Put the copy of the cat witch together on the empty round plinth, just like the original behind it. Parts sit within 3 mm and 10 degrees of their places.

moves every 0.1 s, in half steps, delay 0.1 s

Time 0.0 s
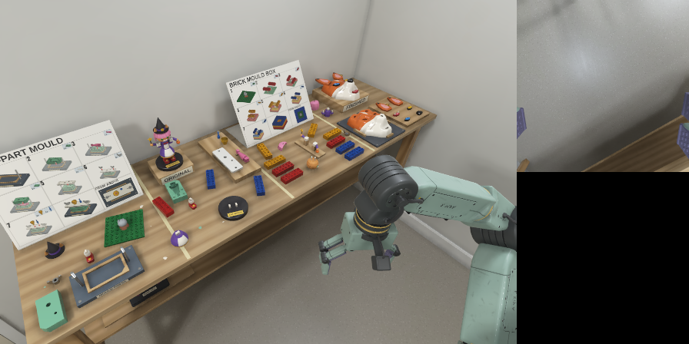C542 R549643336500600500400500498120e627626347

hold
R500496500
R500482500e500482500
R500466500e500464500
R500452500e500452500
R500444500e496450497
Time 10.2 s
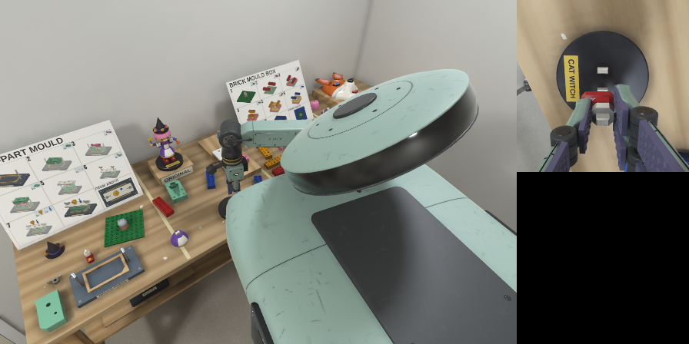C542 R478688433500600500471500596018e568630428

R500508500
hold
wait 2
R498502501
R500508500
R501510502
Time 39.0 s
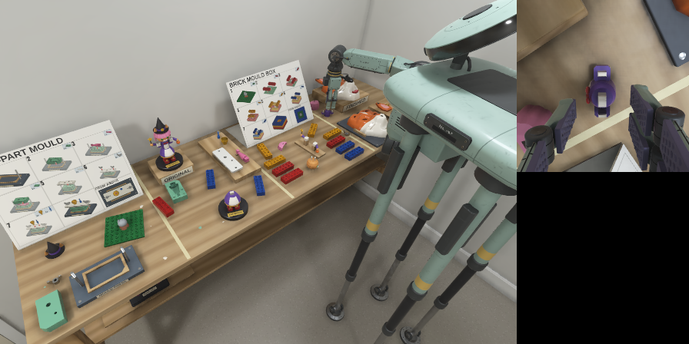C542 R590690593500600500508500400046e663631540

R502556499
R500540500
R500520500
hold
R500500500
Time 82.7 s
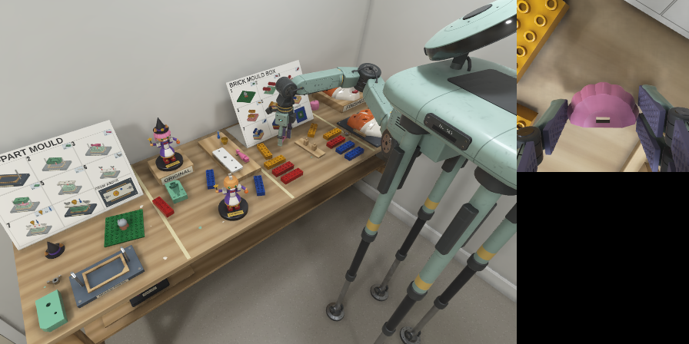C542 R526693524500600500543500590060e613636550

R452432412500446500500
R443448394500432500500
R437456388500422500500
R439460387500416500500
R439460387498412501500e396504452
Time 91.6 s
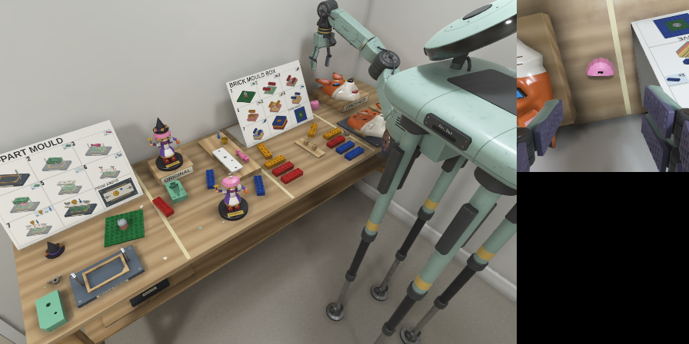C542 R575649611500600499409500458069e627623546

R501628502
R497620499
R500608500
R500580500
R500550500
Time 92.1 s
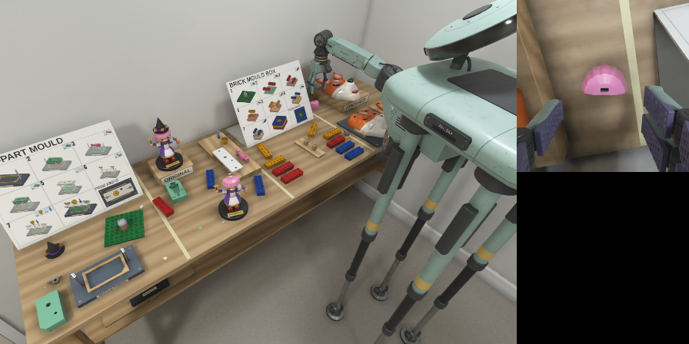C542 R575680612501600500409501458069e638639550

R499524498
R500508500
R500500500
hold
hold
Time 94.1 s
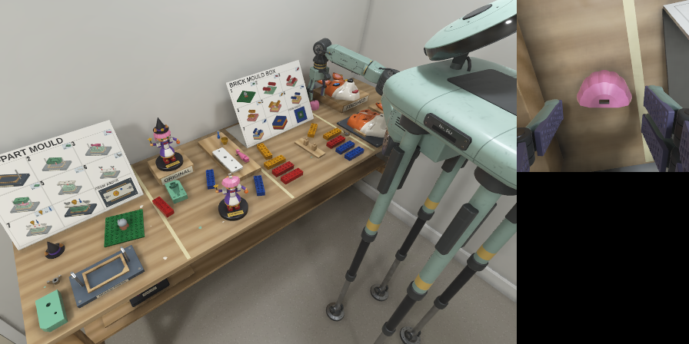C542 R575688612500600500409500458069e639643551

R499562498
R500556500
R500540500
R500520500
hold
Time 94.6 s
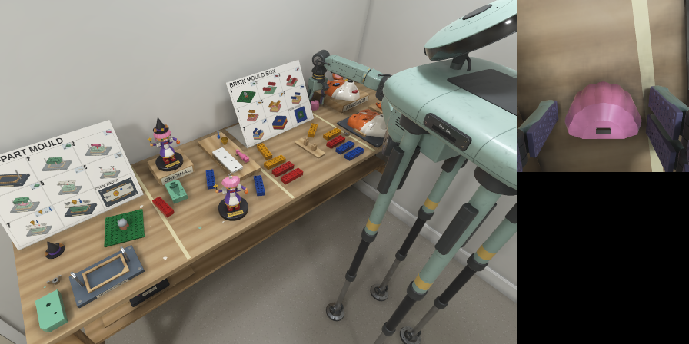C542 R575702612500600500410500457077e641650551

R500500500
hold
hold
hold
hold
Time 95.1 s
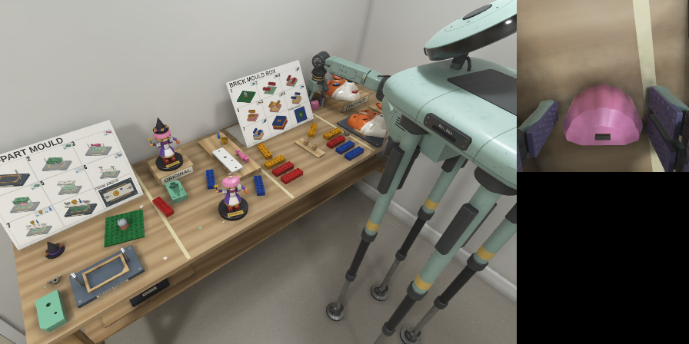C542 R575703612499600500410500457077e642650551

hold
R500500500500500500477
hold
hold
hold
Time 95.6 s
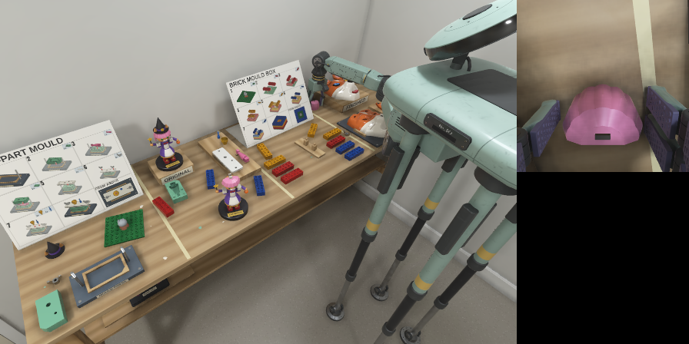C542 R575703612499600500410500457070e642650551

hold
hold
hold
hold
R500486500
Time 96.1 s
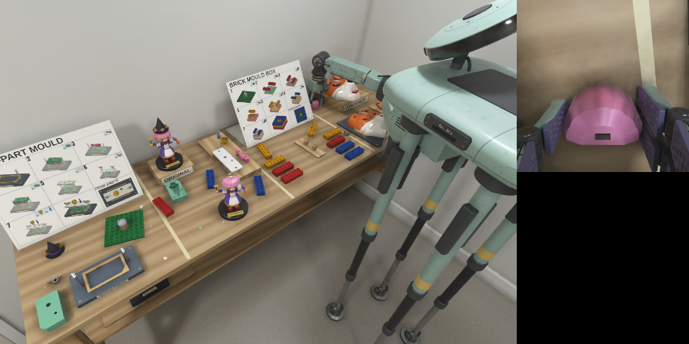C542 R575702612499600500410499457059e642650551

R500462500
R504434495500506500500
R512412484500518500500
R530410468500544500500
R550416446497576499500e562450476
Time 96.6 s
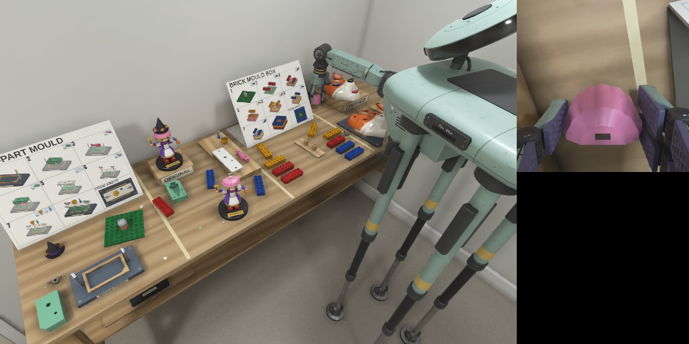C542 R576691611499600500407500462059e642644550

R562430434497598499500e578434463
R564442429497610499500e581426452
R557452428497610499500e572442452
R548458429497608499500e562456455
R538458427497608499500e554466457
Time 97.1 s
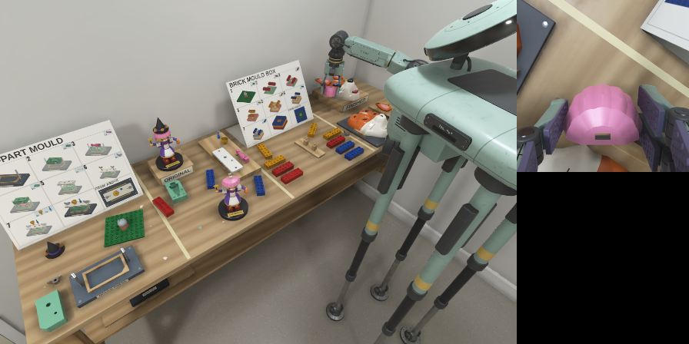C542 R590673594500600501410500544059e661629540

R529456423498610501500
R519454417498610501500
R510454413497608499500e532454453
R503454410497606499500e528476467
R500454404498604501500e527484470
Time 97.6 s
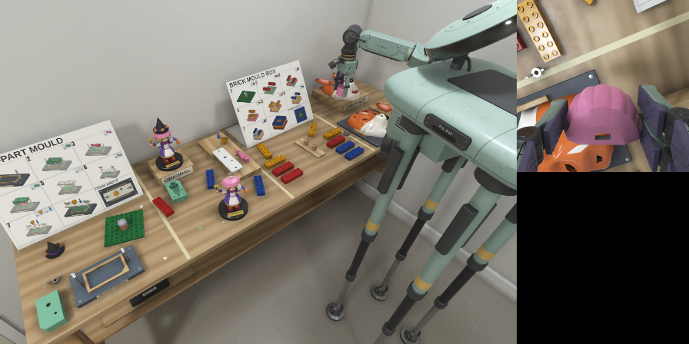C542 R597662576500600501476499597059e673617528

R500458411498588501500e522488474
R499470430497560499500e514482476
R499482455497536499500e507484483
Re501490490
hold
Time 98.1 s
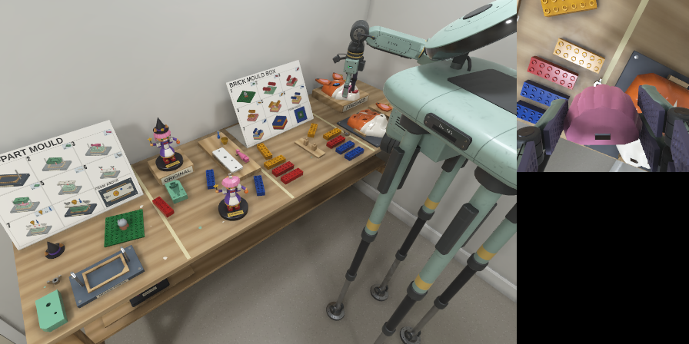C542 R597652554501600500549500587059e678613521

hold
R500500500
hold
hold
hold
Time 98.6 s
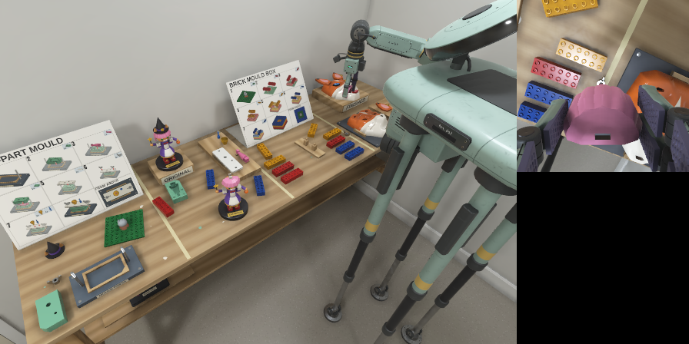C542 R597652554500600499550500586059e678612521

B501501502
B501505505
B502509509
R497500499 B502513513
B503517517
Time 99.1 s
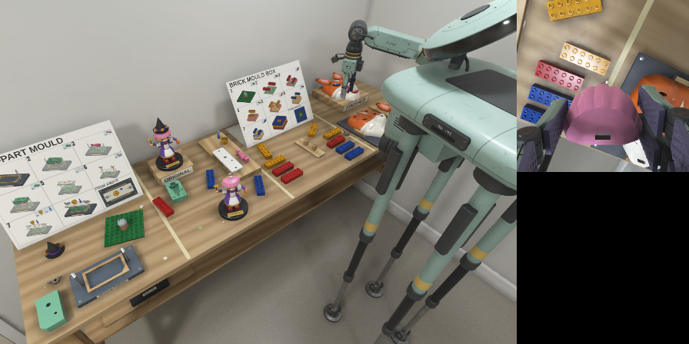C542 R593652553500600499549500587059e675612521

B503521521
B504525525
B504528528
B505532531
B505534534
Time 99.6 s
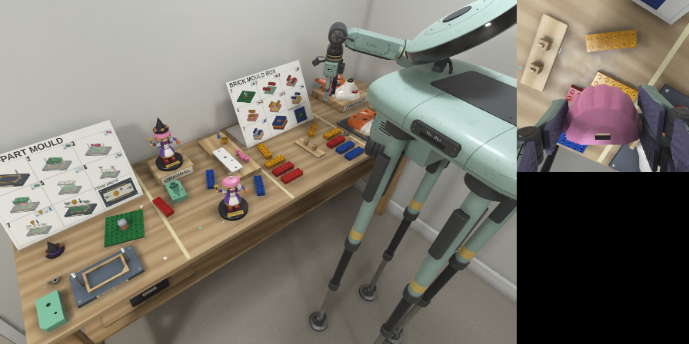C542 R571652546500600499542500591059e655612520

B506537537
B506539540
B506541541
B506543544
B506544544
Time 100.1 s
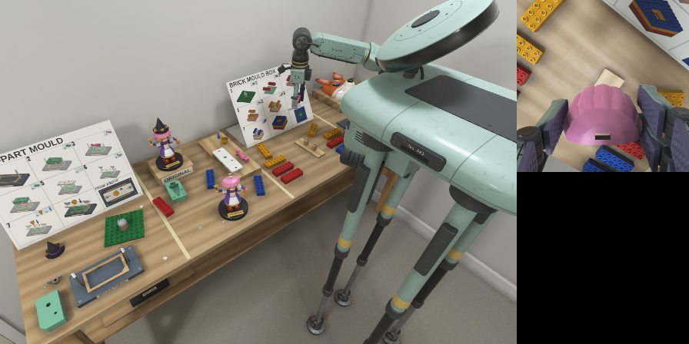C542 R534652529501600499529500596059e621612515

B507546546
B507547547
B507547548
B506547547
B506547547
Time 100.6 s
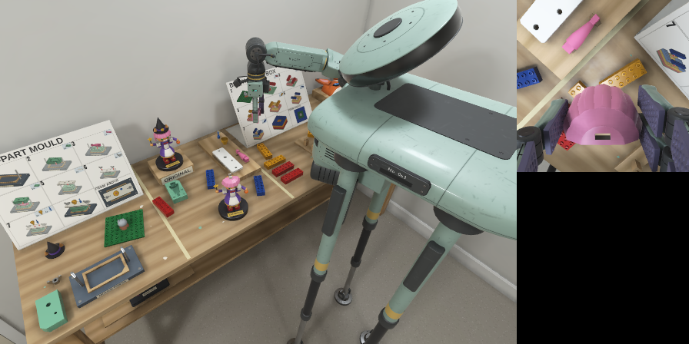C542 R493652503501600500513500599059e580612503

B506546546
B507544544
B507543543
B506542542
B506540540
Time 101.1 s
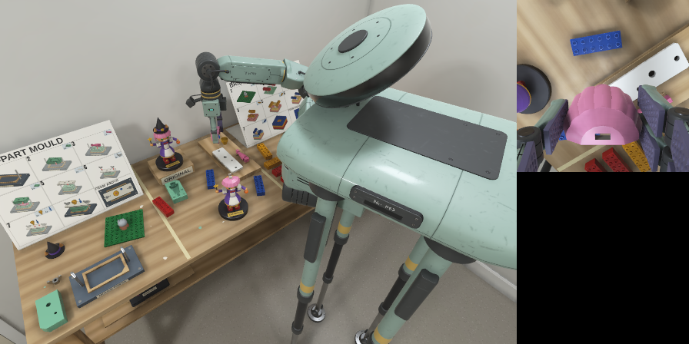C542 R457652470501600500497500600059e543612485

B506537538
B505535535
B505532532
B504528528
B504525526
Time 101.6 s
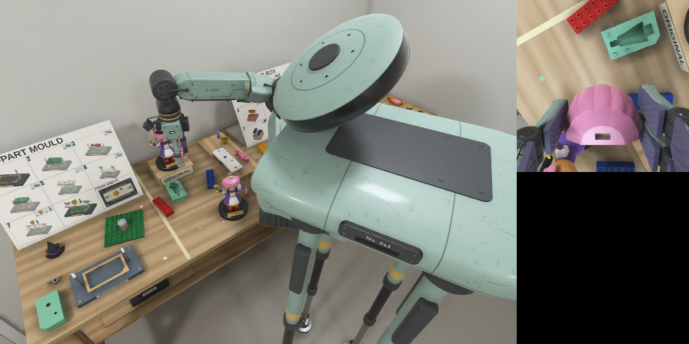C542 R432652439501600500484500599059e516612465

B503521522
B503518518
B503514514
B502511510
B501506506
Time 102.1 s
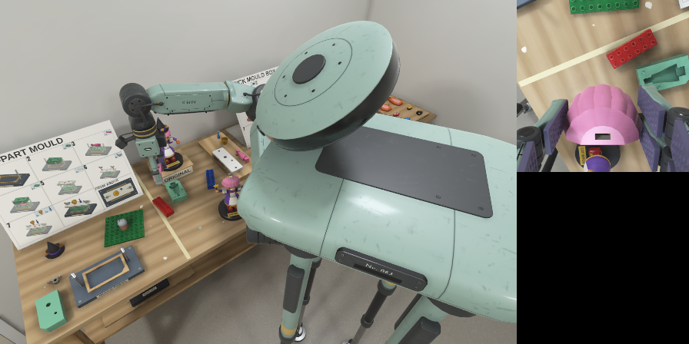C542 R420652421501600500476500597059e501612453

hold
hold
hold
hold
hold
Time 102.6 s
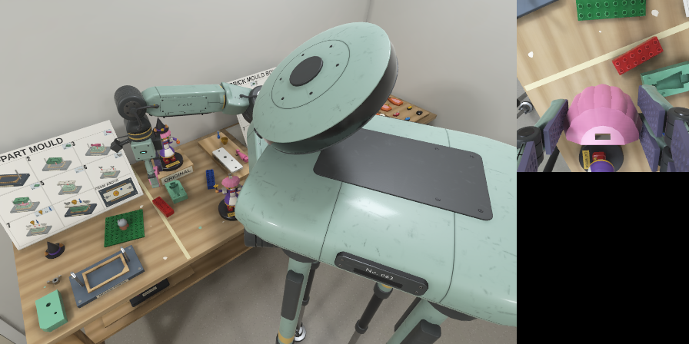C542 R419652418501600500475500597059e500612451

hold
hold
hold
hold
hold
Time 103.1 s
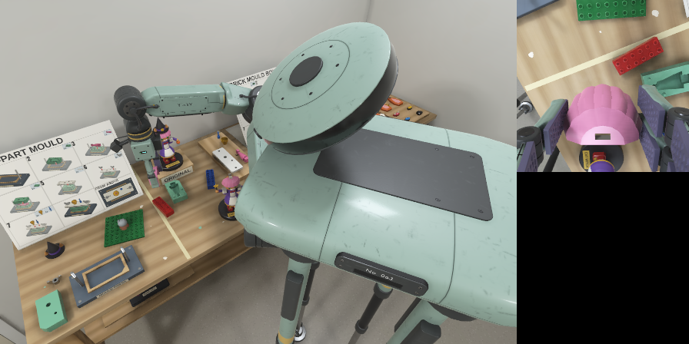C542 R419652418501600500475500597059e499612451

hold
R500482500
R505466502500502500500
R527466508500514500500e523494497
R556480515500530500500e546516509
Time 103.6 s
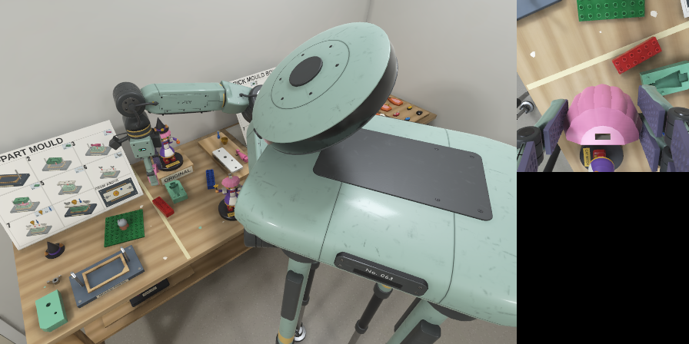C542 R419649418501600500476500597059e500611450

R587494526500556500500e577530513
R608504532500582500500e602538508
R614508534499596498500e619528493
R614512534499602498500e625522478
R618514534499608498500e635510456
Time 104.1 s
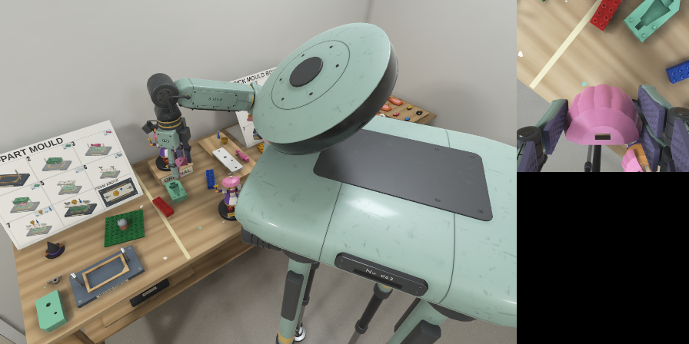C542 R441647425499600500530500595059e521618452

R617516532499606498500
R612522530499596498500
R597530527501576497500
R568538520501550497500
R538540511499526498500e544506465
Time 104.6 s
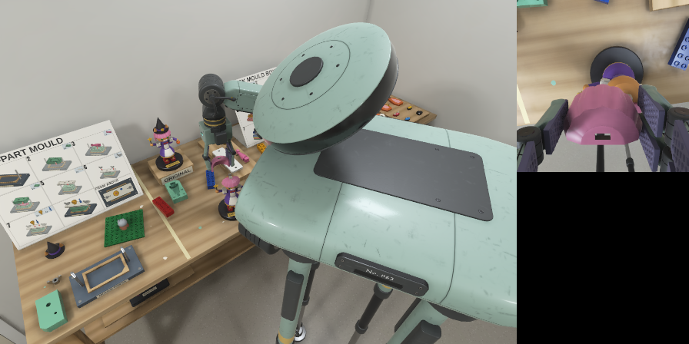C542 R469652433499600500592501540059e555621437

R512530505e521498480
R503514501502502499500e507496492
Re502500499
hold
hold
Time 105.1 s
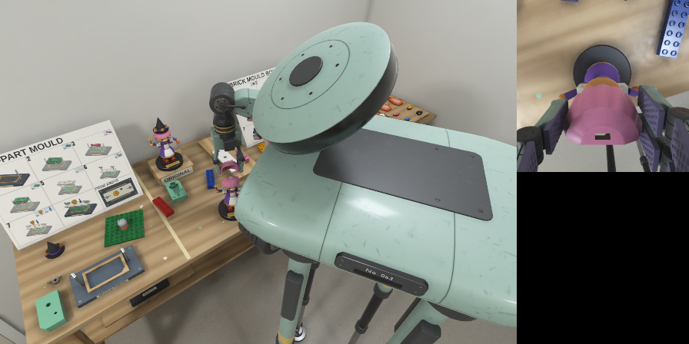C542 R474658434500600500596500528059e561621432

R498502501
R499506503498498501500
R497510504
R499512503500498500500
R500510500
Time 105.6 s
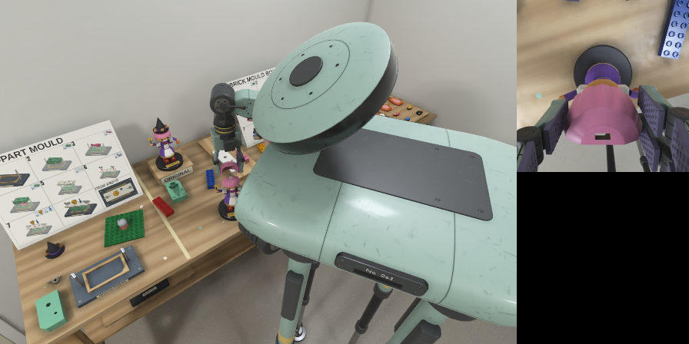C542 R474659435500600499596500529059e561623432

R500510500
R500512500
R500512500
R500512500
R500510500
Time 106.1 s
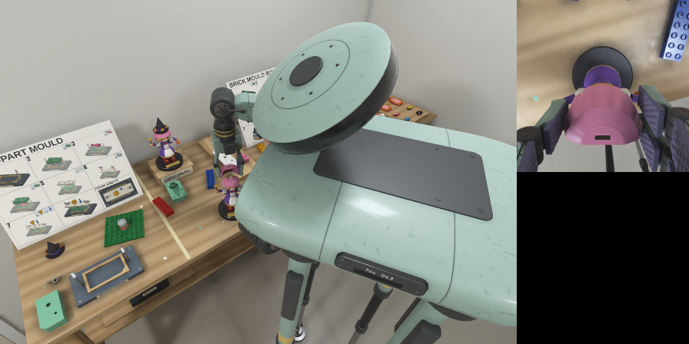C542 R474662435500600500595500530059e561624433

R500510500
R500510500
R500512500
R500512500
R501512497
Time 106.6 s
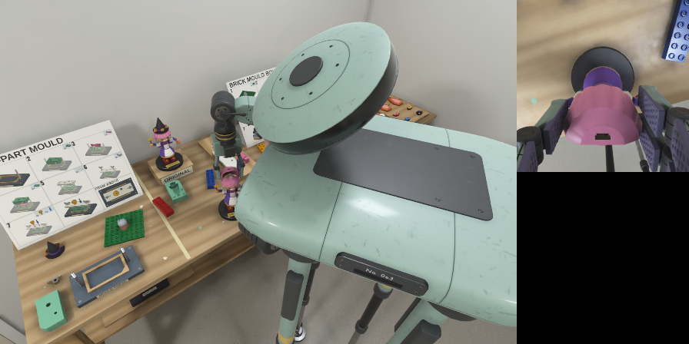C542 R474665435500600500595500530059e562625433

R501510497
R501510497
R500512500
R500512500
R500512500
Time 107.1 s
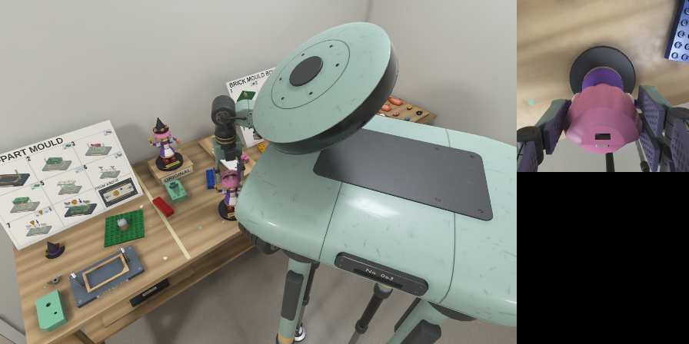C542 R474668434500600500595500530059e562626433

R500512500
R500512500
R500510500
R500510500
R500512500
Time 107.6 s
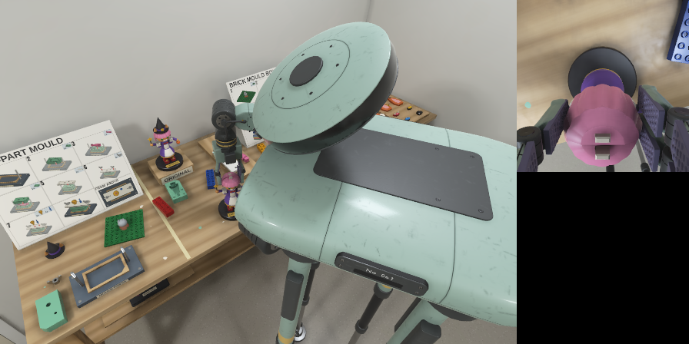C542 R474671434500600500596500530059e562627433

R500506500
hold
hold
R500502500500500500510
R500502500500500500509
